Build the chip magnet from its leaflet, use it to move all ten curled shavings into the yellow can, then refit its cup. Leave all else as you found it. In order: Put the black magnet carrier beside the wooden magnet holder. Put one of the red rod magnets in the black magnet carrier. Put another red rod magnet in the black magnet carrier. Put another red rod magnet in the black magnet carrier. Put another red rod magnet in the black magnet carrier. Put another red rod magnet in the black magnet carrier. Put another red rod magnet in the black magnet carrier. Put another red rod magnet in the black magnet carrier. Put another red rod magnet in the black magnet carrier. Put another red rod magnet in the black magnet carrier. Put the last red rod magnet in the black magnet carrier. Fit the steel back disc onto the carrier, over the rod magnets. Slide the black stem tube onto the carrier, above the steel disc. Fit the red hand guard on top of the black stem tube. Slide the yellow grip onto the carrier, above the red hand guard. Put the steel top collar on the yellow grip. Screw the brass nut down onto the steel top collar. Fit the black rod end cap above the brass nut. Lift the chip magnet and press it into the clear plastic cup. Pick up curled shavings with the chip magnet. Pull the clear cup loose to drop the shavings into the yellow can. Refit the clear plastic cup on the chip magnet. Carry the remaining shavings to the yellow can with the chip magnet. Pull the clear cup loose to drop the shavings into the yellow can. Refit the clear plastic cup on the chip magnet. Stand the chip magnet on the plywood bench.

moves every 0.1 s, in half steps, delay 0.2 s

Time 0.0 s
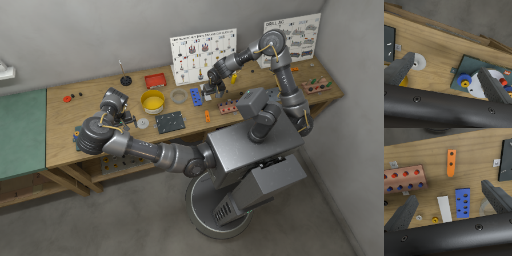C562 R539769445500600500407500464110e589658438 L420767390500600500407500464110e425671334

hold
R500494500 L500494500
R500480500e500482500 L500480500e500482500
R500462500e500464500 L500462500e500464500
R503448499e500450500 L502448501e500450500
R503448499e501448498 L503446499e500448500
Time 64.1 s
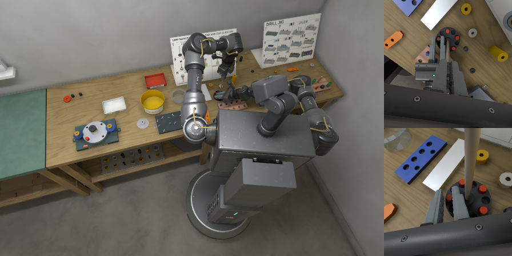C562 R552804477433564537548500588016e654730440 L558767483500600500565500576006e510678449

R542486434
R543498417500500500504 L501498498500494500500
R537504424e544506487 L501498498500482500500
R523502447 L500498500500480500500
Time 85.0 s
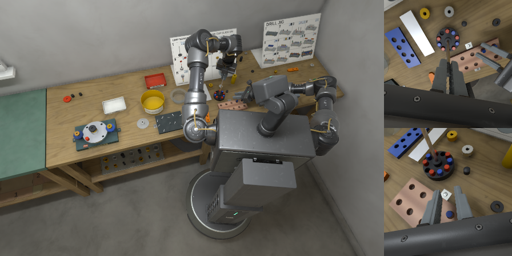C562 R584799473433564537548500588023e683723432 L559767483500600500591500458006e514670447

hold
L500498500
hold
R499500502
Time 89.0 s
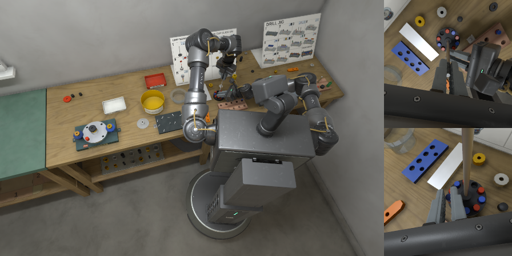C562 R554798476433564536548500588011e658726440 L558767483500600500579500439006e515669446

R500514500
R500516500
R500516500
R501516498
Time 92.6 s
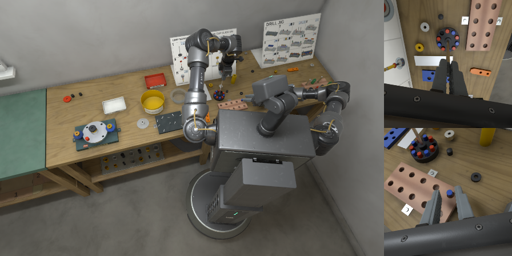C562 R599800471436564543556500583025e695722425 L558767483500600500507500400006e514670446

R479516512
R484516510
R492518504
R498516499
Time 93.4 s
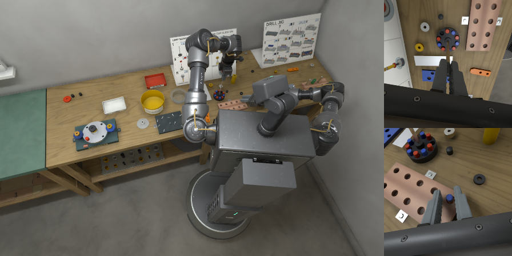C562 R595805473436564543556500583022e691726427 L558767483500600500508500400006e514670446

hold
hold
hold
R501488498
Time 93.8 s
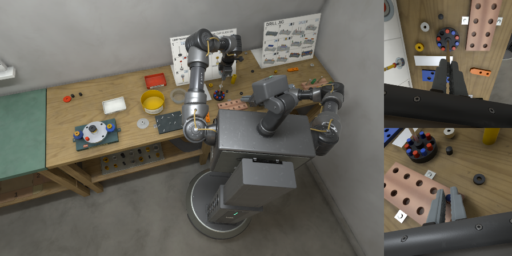C562 R595805473436564543556500583011e691726427 L558767483500600500508500400006e514670446

R501474498
R500458500
R496454501
R473462512500498500500e479468520
R446476523500494500500
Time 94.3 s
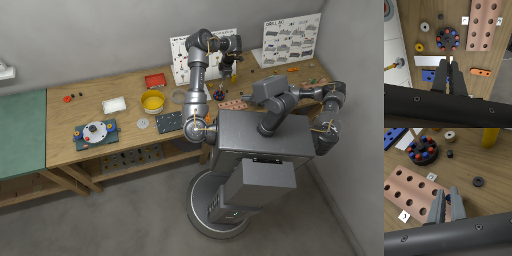C562 R595801473436564543556500583011e692724427 L558767483500600500508500400006e514670446

R417492536500490500500
R404502543501488498500
R412506539501490498500
R432504529500494500500
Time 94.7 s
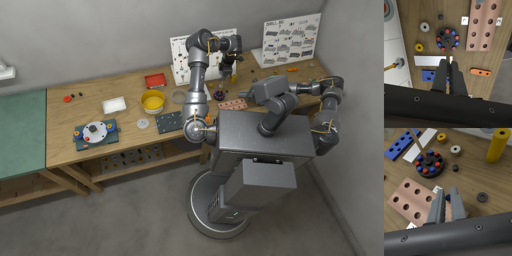C562 R587796477435564541553500585011e685720432 L559767483500600500508500400006e514670446

R462502515500496500500
hold
hold
hold
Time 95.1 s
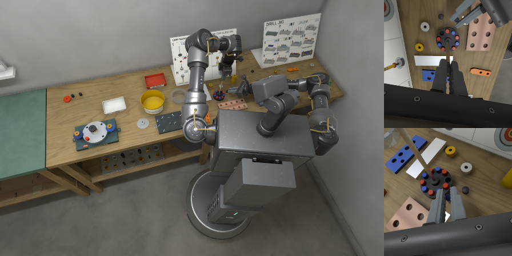C562 R573797483433564537548500588011e672722437 L558767483500600500508500400006e514670446

hold
R480502510
R459504523
R442504530
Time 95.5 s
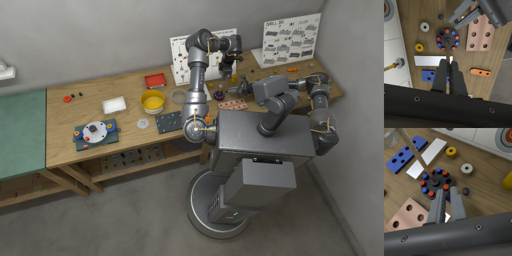C562 R573797483433565537548500588011e671721438 L558767483500600500508500400006e514670446

R445504528
R460508521
R479510512
R494512504
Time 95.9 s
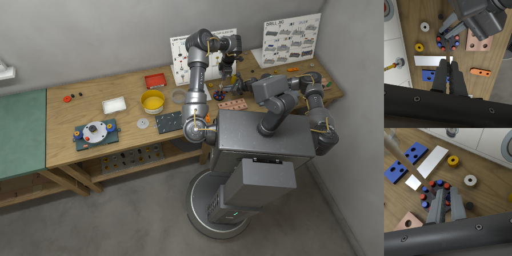C562 R564798488433564537548500588011e662723440 L558767483500600500508500400006e514670446

R500512500
R501516498
R499516497
R501516498
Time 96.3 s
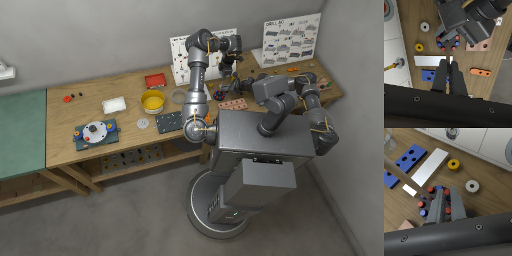C562 R561800490433565537548500588011e658725440 L558767483500600500508500400006e514670446

R500516500
R500516500
R500516500
R501510498
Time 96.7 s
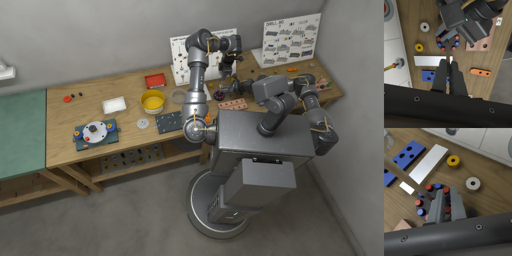C562 R561803489433564537548500588011e658728440 L558767483500600500508500400006e514670446

hold
hold
hold
hold
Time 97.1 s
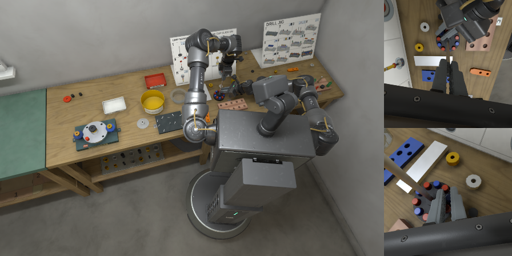C562 R561805489433564537548500588011e657729440 L558767483500600500508500400006e514670446

R500500500500500500505
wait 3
R501492498
R501482498e503484503
R509468497e513472504
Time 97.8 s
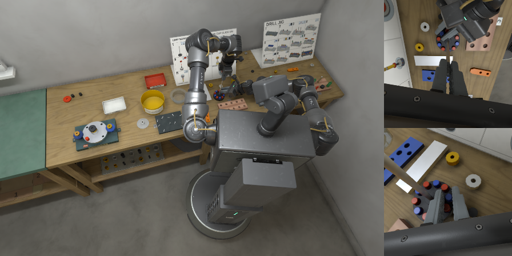C562 R561805489433564537548500588016e657729440 L558767483500600500508500400006e514670446

R521458492500502500500e528464503
R542440494500506500500 L501498498
R558424502500508500500 L501500498
R570408512500512500500 L501500498500500500510
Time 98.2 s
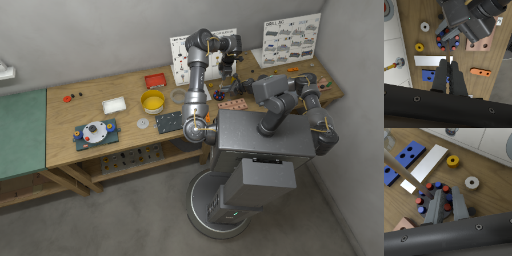C562 R563800489433564537548500588016e660725440 L558767483500600500508500400006e514670446

R575406516500514500500 L501500498500500500506
R575404516500514500500 L500498500500500500520
R575406516500512500500
R577404516500512500500e559426475 L500492500500500500517
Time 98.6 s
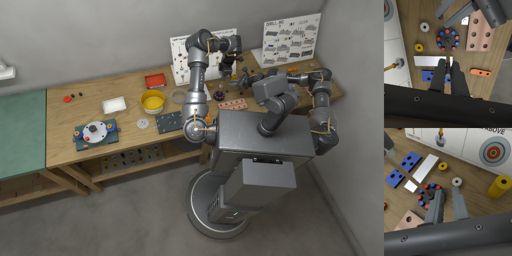C562 R575785490436564542555500584016e672713438 L558767483500600500508500400017e514670446

R575404516500514500500e558426468 L501476498
R575406514500514500500e553428467 L501456498
R575406514500514500500 L499444497
R569412514500512500500 L488446498501498496500
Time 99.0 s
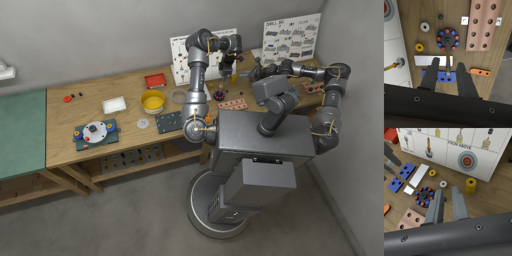C562 R590767493440564548562500579016e684700433 L559765483500600500508500400029e514669446

R556428510500510500500 L465460497501496490500
R535454507498508499500 L440488497502490482507
R515478505498504499500 L419522497502486473500
L413552497505484470515
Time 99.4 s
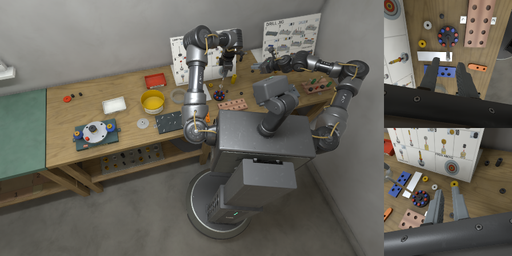C562 R603750496444564553568500573016e693689427 L557756482502600501509501400029e509663443

L415568496506484468500
L422572496506484468509
L424574494506482468500
L428566496507484471504
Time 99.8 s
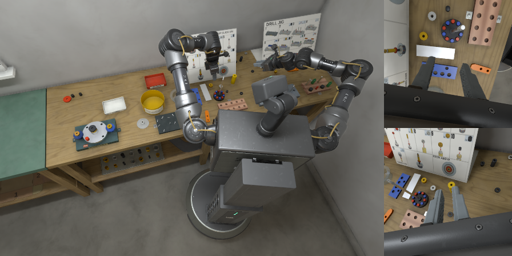C562 R605747496445564553569500572016e694687426 L541763482520598505518501402044e482670442

L440556497505486477500
L458536499505492485500
L482518498502496492500
hold
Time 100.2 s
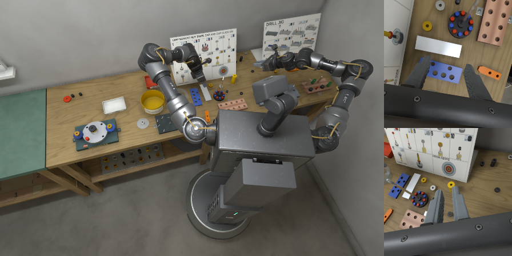C562 R605747496445564553569500572016e694687426 L527776481537592512529500404057e459684435

hold
hold
hold
B500500507
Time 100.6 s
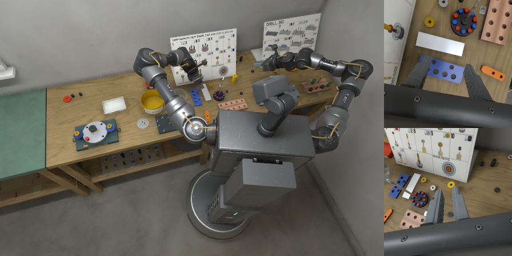C562 R605747496445564553569500572016e694687426 L525778481540591513531500405057e455687433

L500500500 B500500520
R498498499 L498500499 B500500537
R494498500 B500500551
L492500498 B500500561
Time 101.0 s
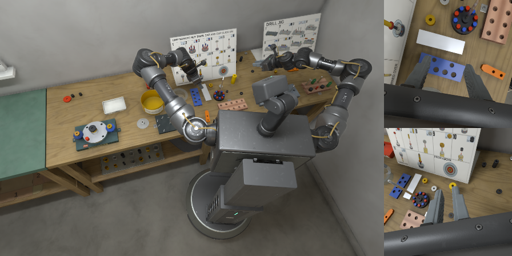C562 R602747497444564552568500573016e692687428 L522778480540591514533500406057e453687431

R494500500 L494500498 B500500569
R498500499 B500500574
B500500576
B500500574
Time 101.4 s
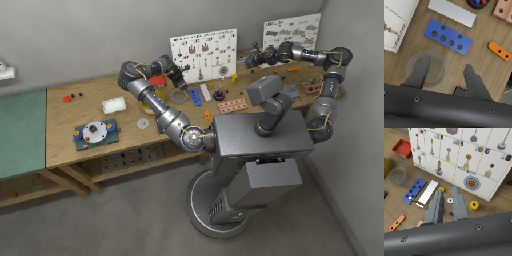C562 R574747499436564542555500584016e675687447 L498778469537591521548500412057e439687409

L499500497 B500500569
B500500561
L502498501 B500500552
B500500538
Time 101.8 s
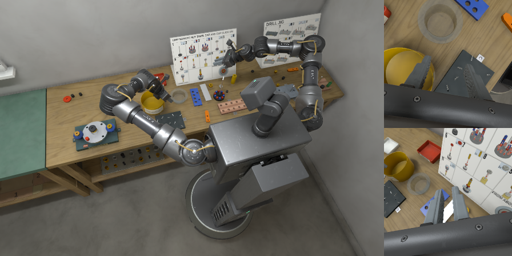C562 R539747495429565527536500593016e649687466 L472778449532591528566500424057e427687378

R504500501 L503498503 B500500522
R506500502
R508500502 L505500504
hold
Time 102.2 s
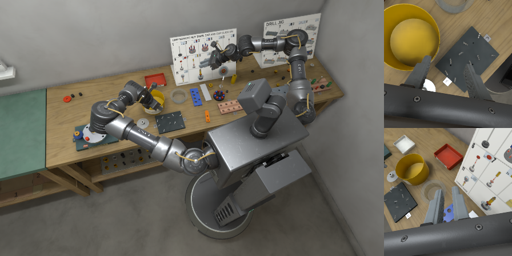C562 R520747490426565519524500597016e633687473 L459778436528590532574500433057e423687361

hold
hold
L484512491506496496500
L467526479511492491500
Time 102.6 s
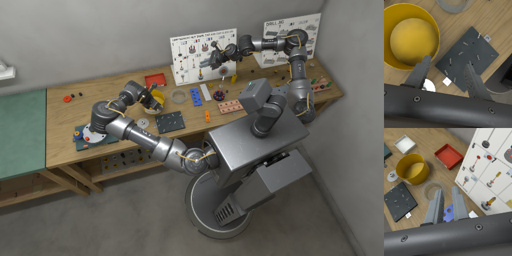C562 R521747490426564519524500597016e633687473 L460778437528591532574500433057e423687361

L446542466519488487500
L432552457524486485500e458580390
L422558454525484481500
L420558453525482481500
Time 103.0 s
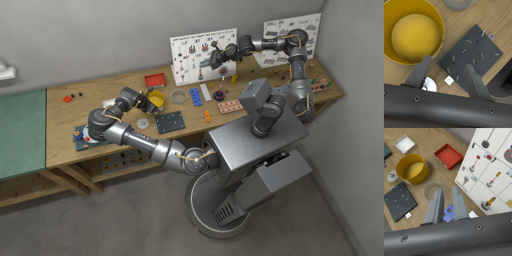C562 R521747490426564518524500597016e634687473 L455782434531587538577501436057e419693353

L424558455527482481500
L428554456527482481500
L437546461522486484500
L451534470516490488500
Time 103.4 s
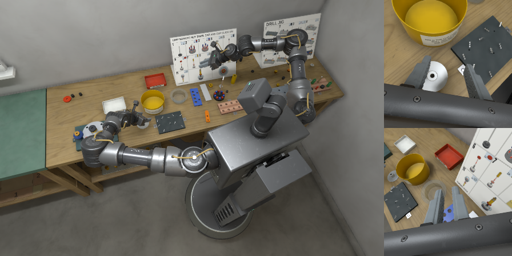C562 R521747490426564519524500597016e634687473 L440793425536575556584501445057e414707333

L470522482511494493500
hold
hold
hold
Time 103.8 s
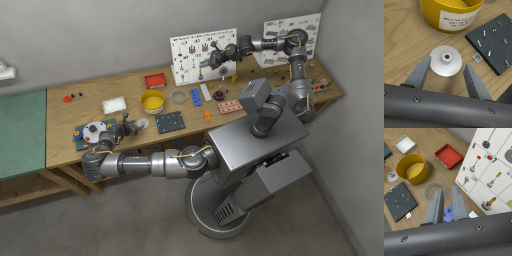C562 R521747490426564519524500597016e634687473 L430801419537565567587500451057e414715323

hold
L510504516500500500494
L518508529500500500488
L525510540
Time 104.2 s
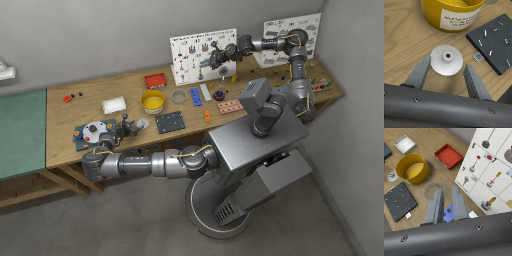C562 R521747490426564519524500597016e634687473 L430801419537564567588500452057e414715323

L522510536500500500495
L517514526
L510518516500500500496
L504520508
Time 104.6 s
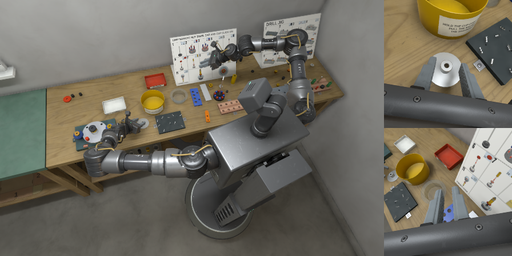C562 R521747490426564519524500597016e633687473 L433802425537564567587500452040e414717329

L501520503500500500496
L502520501
L500520500
hold
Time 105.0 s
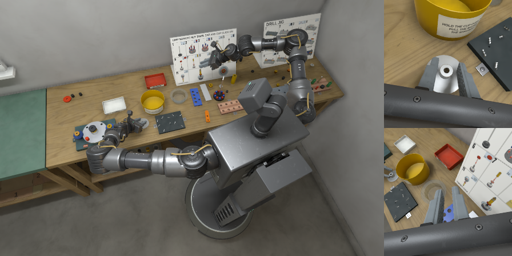C562 R521747490426564519524500597016e633687473 L434806427537564567587500452032e415720332

L501506498
hold
L500500500500500500467
hold
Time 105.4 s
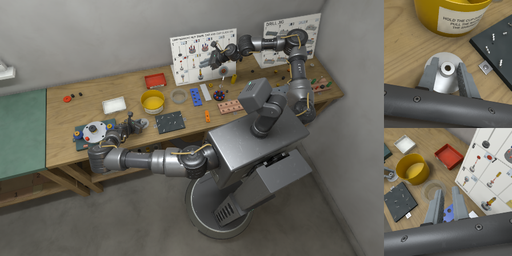C562 R521747490426564519524500597016e634687473 L434809427537564567587500452032e415721333

hold
hold
hold
hold
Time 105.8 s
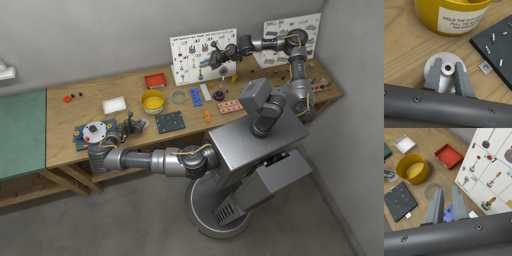C562 R521747490426564519524500597016e634687473 L434809427537564567587500452022e415721333

R522500511500504500500 L500476500
R545500523500508500500 L504454499
R576500537500512500500 L521440500e492460485
R597498544500514500500 L547442498e494468486
R607498551500516500500 L577450497e496476486
R605498553500518500500 L598456496500502500500e498484493
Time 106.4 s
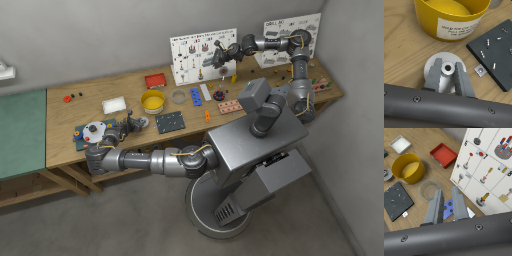C562 R528747494427565522528500596016e640688473 L435803427537564567588500452022e415717331

R603500552500518500500 L608460497
R605500553500518500500 L609460499500504500500
R606502551500516500500 L609458508
R606502551500518500500e569504468 L606458517
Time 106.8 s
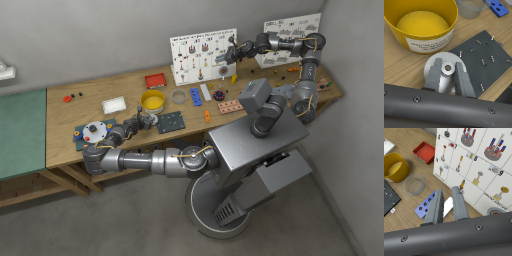C562 R548747504430564530539500592016e657689469 L452794427537564567587500451022e414713329

R607500553500518500500 L607458528501502498500
R601500551500518500500 L602458537e511486577
R587500543500514500500 L599458544500504500500e517480592
R567500534500510500500 L598458548e526480601
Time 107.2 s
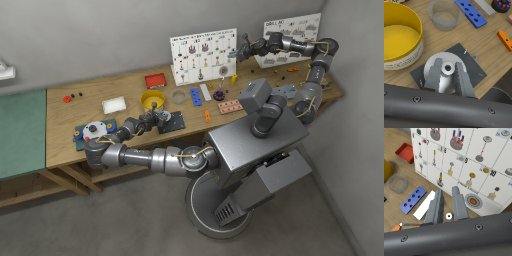C562 R569747514433564538549500587016e671691462 L473786430538564566587500450022e415712337

R540500519500506500500 L597458550e532480603
Re508504496 L595458550501502498500e538474603
L595458550
L595458550500502500500
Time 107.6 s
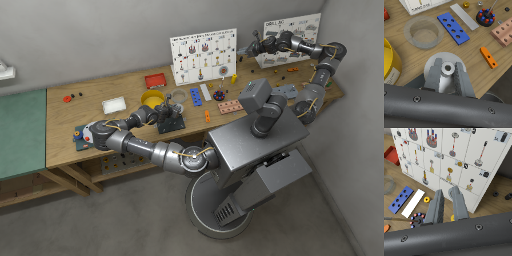C562 R582747521436564543556500583016e679692458 L492778439539565565586500448022e419709355

L597458550500502500500
R500500500 L597456550
L599456551502502501500e575458593
L597456550502504501500e583454590
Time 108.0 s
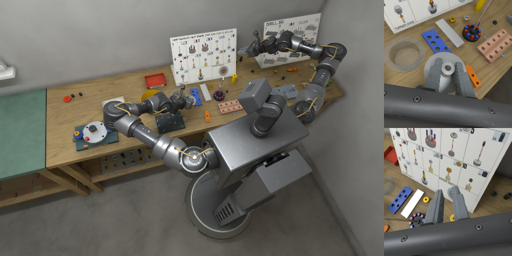C562 R582747521436564543556500583016e679693458 L510771448540564565585500447022e429703375

L597456550e587456583
L597456550e586460572
L596458548500502500500e592464567
L595456550e590464558
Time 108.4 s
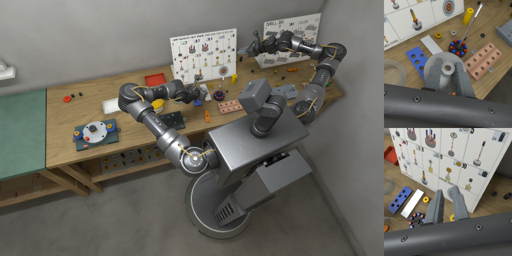C562 R582747521437564543556500583016e679693458 L529763458542564565584500446022e444695392

L579464540500502500500e576470543
L562472530
L532484517
L513492506
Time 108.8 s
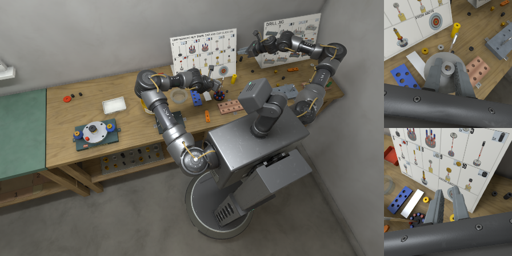C562 R582747521436564543556500583016e679693458 L547755468542564564583500445022e461688404

hold
hold
hold
hold
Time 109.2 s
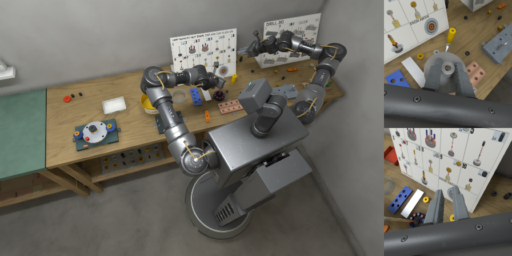C562 R582747521436564543556500583016e679693458 L551753470542564564583500445022e465687406

L511500518
L521500538
L532500552
L533500553
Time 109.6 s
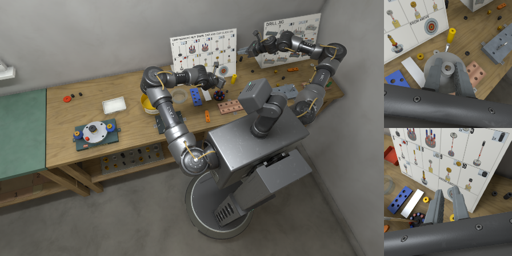C562 R582747521436564543556500583016e679693458 L551753471542564564583500445022e466687406

L533502548
L526502542
L517502526
L505504510
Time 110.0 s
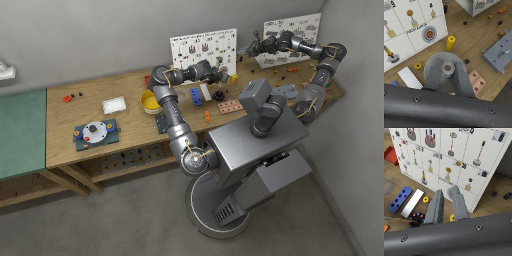C562 R582748521436564543556500583016e679693458 L558754481542564564583500445022e474689410

L500506500
L499506497
L499506497
L501508498
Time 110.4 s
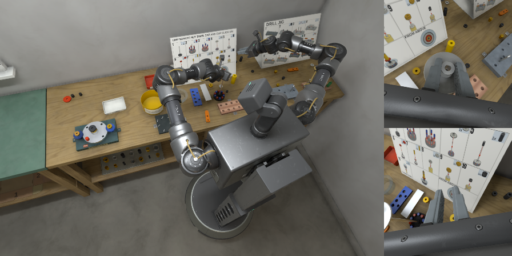C562 R582747521436564543556500583016e679693458 L560755484542564564583500445022e477691412

L500510500
L500508500
hold
hold
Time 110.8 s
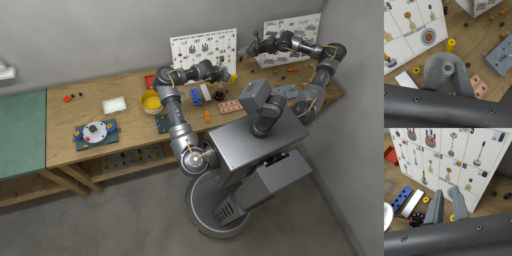C562 R582747521436564543556500583016e679693458 L560757484542564564583500445022e477692412

hold
L501522498
L501546498
L500562500e504538506
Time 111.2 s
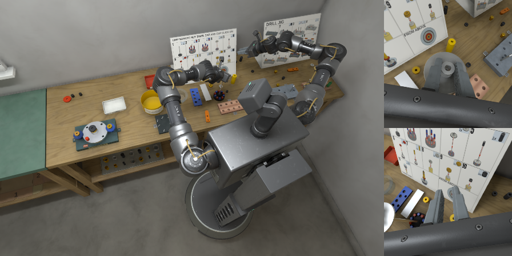C562 R582747521436564543556500583016e679693458 L560757484542564564583500445022e477693412

L497562501
L498562499
L499562497
L501562498
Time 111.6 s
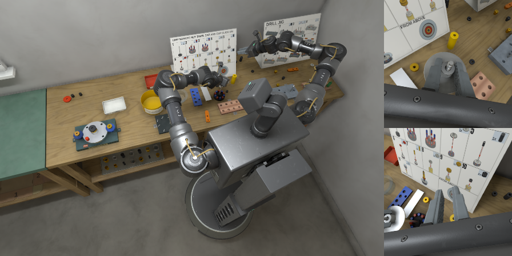C562 R582747521436564543556500583016e679693458 L560769484542564564583500445022e478699413

L500560500
L501562498
L499560497
L501560498
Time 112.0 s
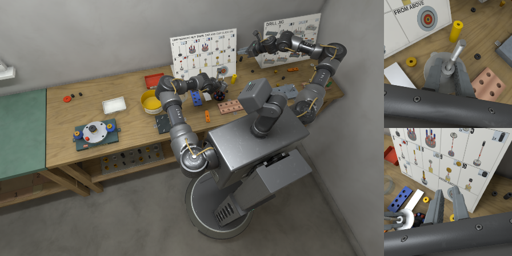C562 R582747521436564543556500583016e679693458 L560781484542564564583500445022e479709414

L498560499
L501560498
L499558497
L499542497
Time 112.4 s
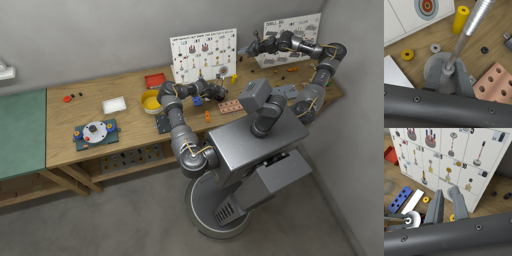C562 R582747521436564543556500583016e679693458 L560793484542564564583500445022e480718413

L498526499
L500514500
L500510500
L501506498
